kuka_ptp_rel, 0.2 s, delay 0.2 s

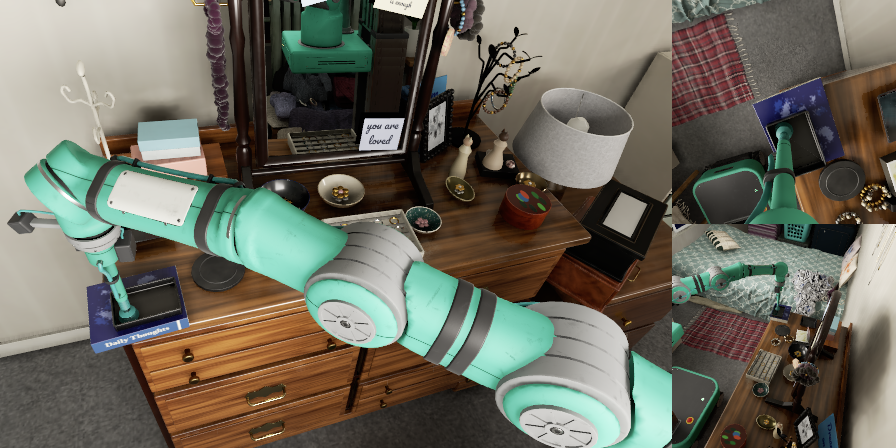R joints 42 79 -4 26 -30 94 117, 641 -531 34, 0 -3 -100, -12 -99 3, 0. Torso joints 539. Camera 505 -9 739, -28 -65 -71, -95 31 9

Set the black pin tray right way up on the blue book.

PTP_REL {A1 0.01, A2 -0.01, A3 0.03, A4 0.03, A5 0.02, A6 -0.06, A7 0.02}
GRIP(40.0)
